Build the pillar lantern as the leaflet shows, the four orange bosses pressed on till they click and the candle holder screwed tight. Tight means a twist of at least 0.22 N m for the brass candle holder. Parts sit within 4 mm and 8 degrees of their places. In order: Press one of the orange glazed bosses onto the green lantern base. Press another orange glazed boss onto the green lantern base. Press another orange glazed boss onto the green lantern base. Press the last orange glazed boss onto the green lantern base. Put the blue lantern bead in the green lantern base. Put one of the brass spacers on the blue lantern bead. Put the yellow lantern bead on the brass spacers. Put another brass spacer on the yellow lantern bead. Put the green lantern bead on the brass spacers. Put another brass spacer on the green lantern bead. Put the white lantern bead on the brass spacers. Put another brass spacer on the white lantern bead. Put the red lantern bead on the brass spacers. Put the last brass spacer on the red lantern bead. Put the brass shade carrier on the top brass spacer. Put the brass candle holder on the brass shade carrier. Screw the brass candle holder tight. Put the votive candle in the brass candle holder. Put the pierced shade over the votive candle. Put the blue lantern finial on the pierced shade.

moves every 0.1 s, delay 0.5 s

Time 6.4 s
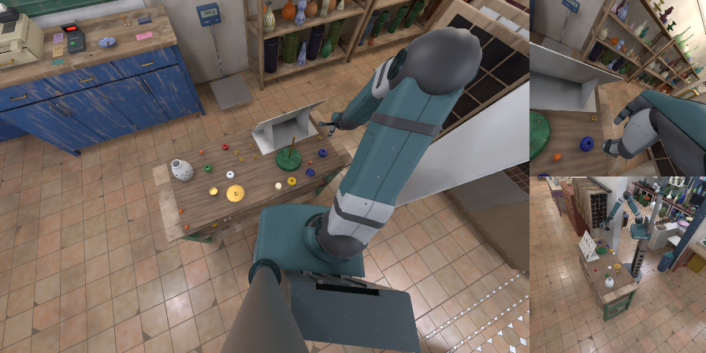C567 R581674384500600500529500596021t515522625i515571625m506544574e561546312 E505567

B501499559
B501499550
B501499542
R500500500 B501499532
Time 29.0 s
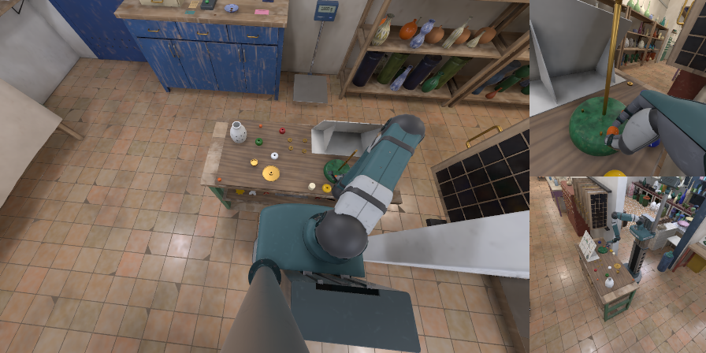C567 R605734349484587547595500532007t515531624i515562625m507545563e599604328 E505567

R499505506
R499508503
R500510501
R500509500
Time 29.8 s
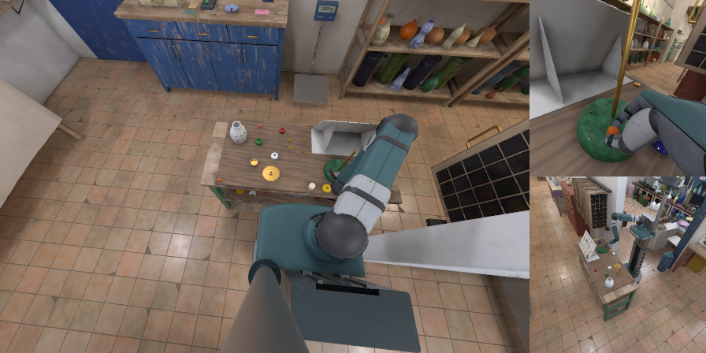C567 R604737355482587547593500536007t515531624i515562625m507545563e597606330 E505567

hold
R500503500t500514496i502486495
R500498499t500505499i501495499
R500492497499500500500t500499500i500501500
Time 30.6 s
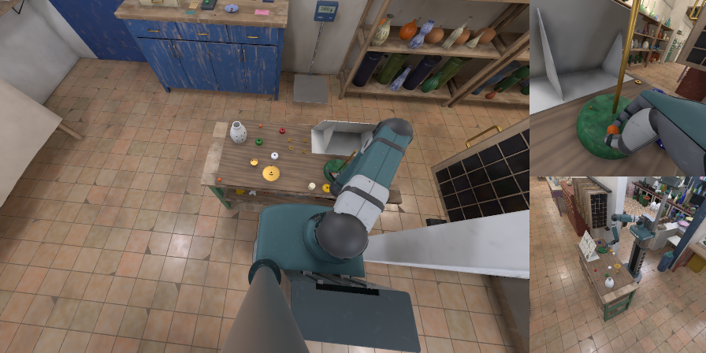C567 R604740356482586547593499536007t517531624i515562625m507545563e597610331 E505567

R472481512497485493500m499499509
R471484518496483493500i500501500m499499507
R471486521496483493500t499499500m500500504
R472488523497483494500m500500502
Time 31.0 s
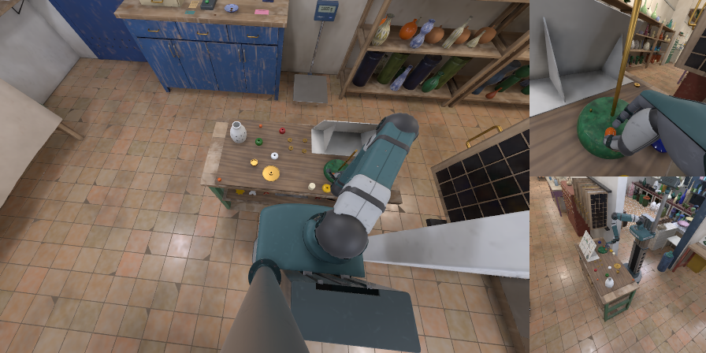C567 R602734354483588545592498539012t517528624i515565626m507545563e596604331 E505567

R472489524497484494500
R472490525497483493500m500500501
R472490526497483493500
R471490527497484493500
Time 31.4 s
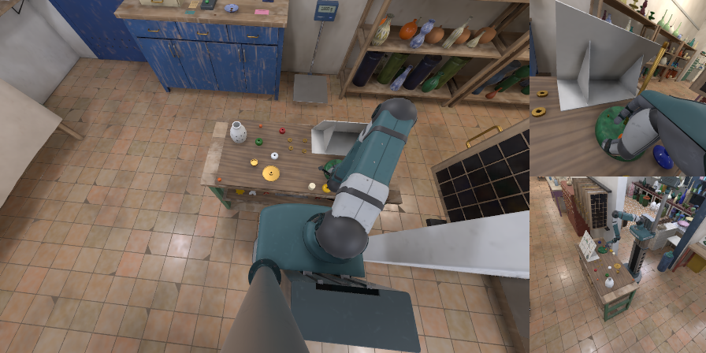C567 R591725358483592536581492558020t516522624i515572626m506543572e587594334 E505567

R471491526497484493500
R471490526498484493500
R470489526498484492500
R469489526499484492500
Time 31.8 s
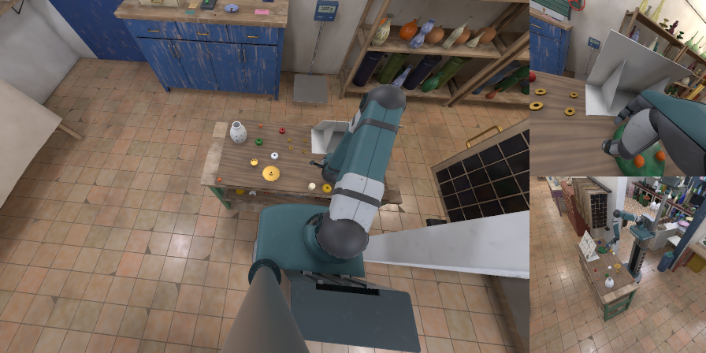C567 R580721367485595527563488577021t515522624i515572626m506543574e576587337 E505567

R469489525499484492500
R469488525499484492500
R469488524499484492500
R468488525499484491500
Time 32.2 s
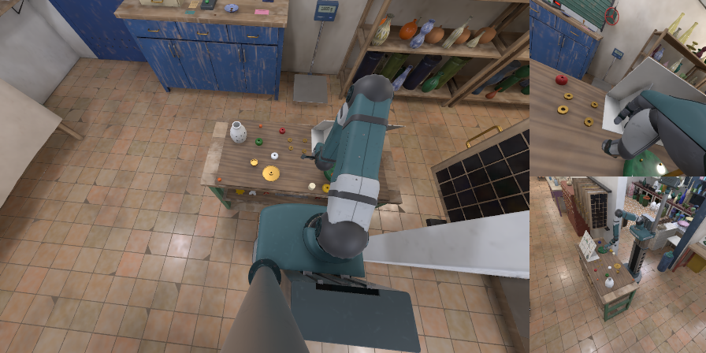C567 R569717378490597520541486590021t515522624i515572626m506543574e565582338 E505567

R467488525499484491500
R467488526500484491500
R467488526500485491500
R466488526500485492500
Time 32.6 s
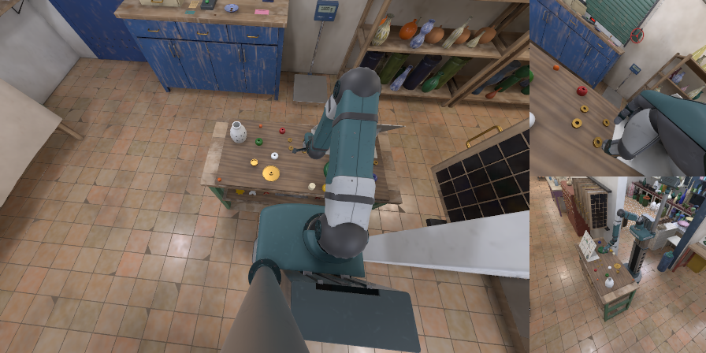C567 R556712389497599517516484597021t515522624i515572626m506543574e555578338 E505567

R466488527501485491500
R466488527501484491500
R465488527501484491500
R465488528501485491500
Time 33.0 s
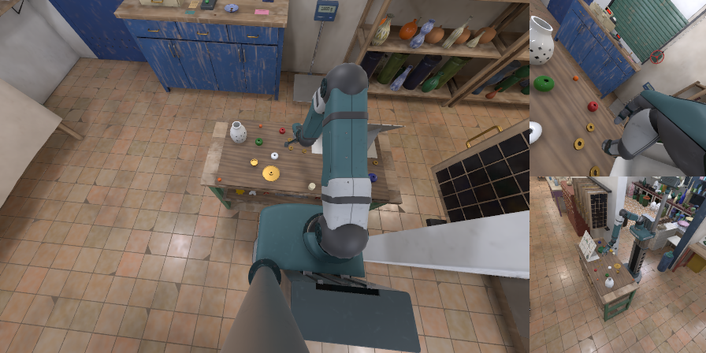C567 R543707401507598516489485598021t515522624i515572626m506543574e546575337 E505567

R465488528501485491500
R464487528502485491500
R464487528502485491500
R465488528502485491500
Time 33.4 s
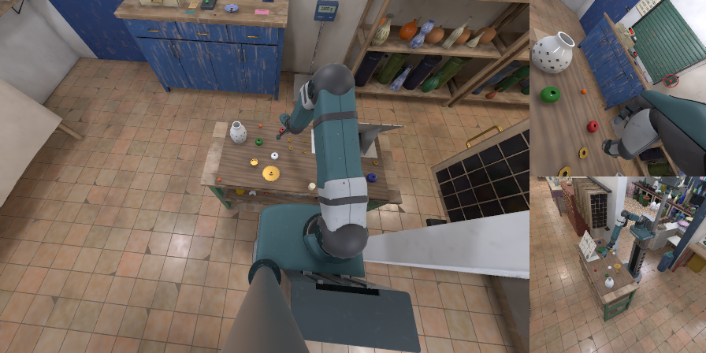C567 R529702412517597519465488593021t515522624i515572626m506543574e539575337 E505567

R468490526502486491500
R476492519502490494500
R484494511502494497500
R492497505
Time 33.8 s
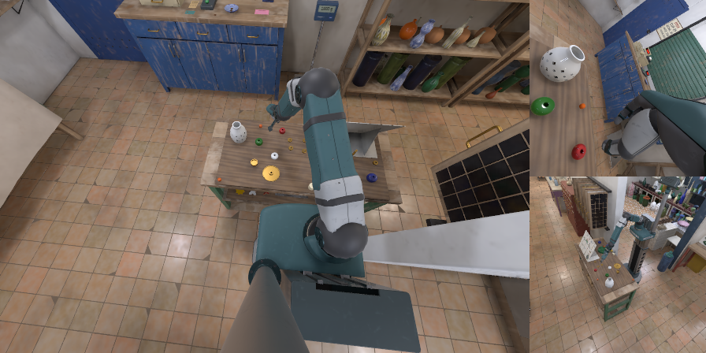C567 R515696425525593525443493582021t515522624i515572626m506543574e532578337 E505567

hold
R500500500500500500500
hold
hold
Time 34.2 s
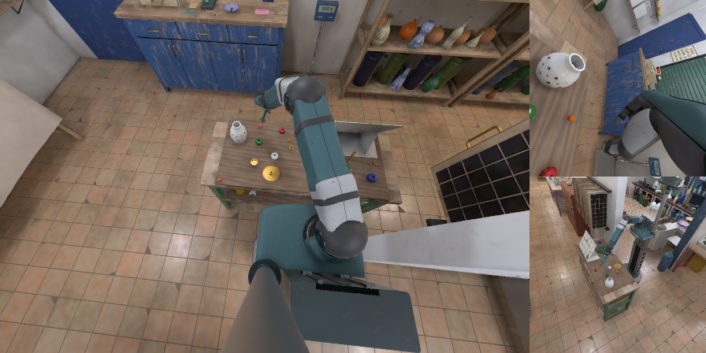C567 R503692436531589533428500569021t515522624i515572626m506543574e526584338 E505567

hold
R500503500e500503500
R500508500e500508500
R500514500e500514500
R500519500e500519500
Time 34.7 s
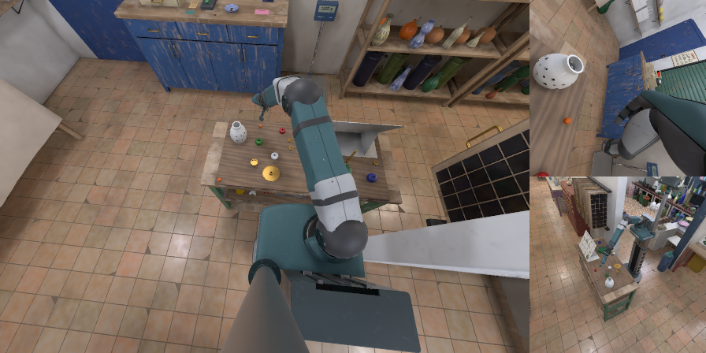C567 R501691438532588534426500568021t515522624i515572626m506543574e525585339 E505567

R500524500e500523500
R500526500e500525501
R500525500e500524501
R500522500e500521500
R500519499e500519500
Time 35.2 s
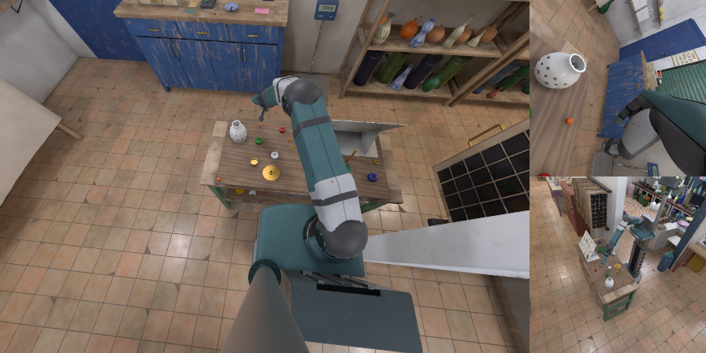C567 R500691438532588534426500568021t515522624i515572626m506543574e525585339 E505567

R500519500e500519500
R500517500e500518500
R500518500e500519500
R500520500e500520500
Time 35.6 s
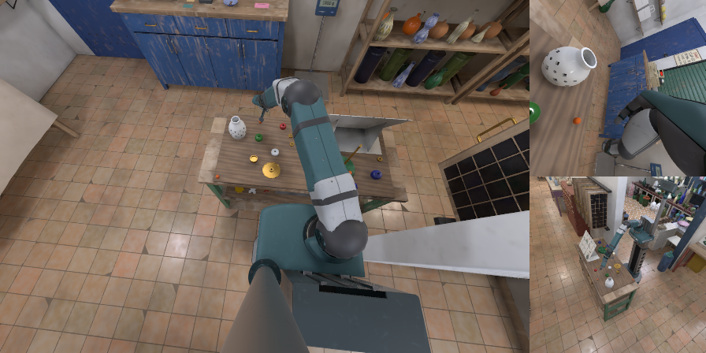C567 R500693438532588534426500568021t515522624i515572626m506543574e525587339 E505567

R500520500e500519500
R500518500e500518500
R500518500e500518500
R500517500e500517500
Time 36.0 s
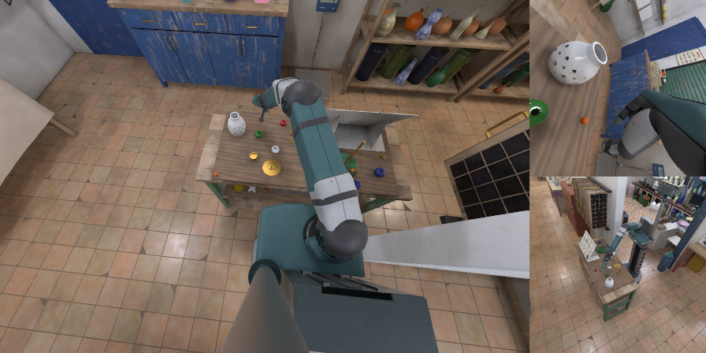C567 R500693438532588534426500568021t515522624i515572626m506543574e525587339 E505567

R500515500e500516499
R500517500e500518499
R501520499e500520500
R501520500e500520500
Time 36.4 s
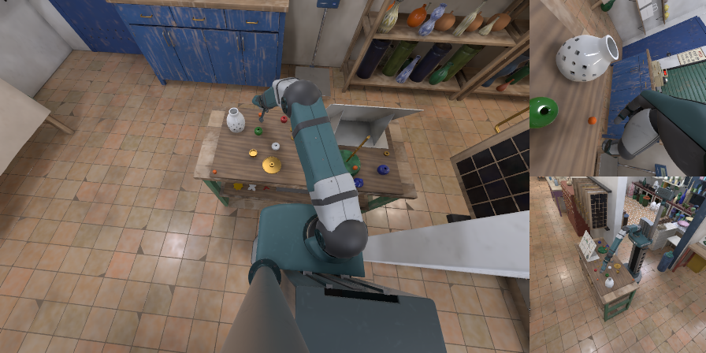C567 R500693438532588534426500568021t515522624i515572626m506543574e525586339 E505567

R500517500e500518499
R500511500e500513498
R500505500
hold
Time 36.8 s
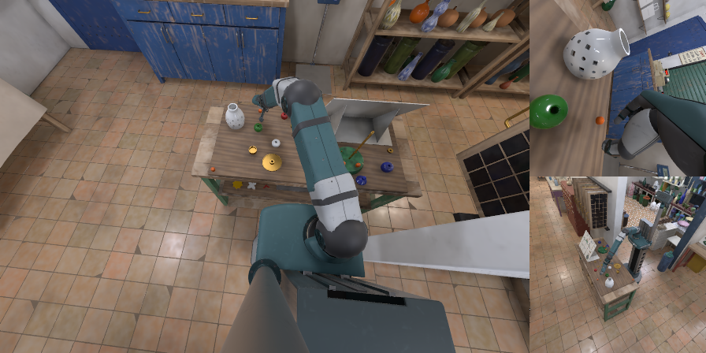C567 R500692438531588534426500568021t515522624i515572626m506543574e525586339 E505567

hold
hold
hold
R497493498500499500500
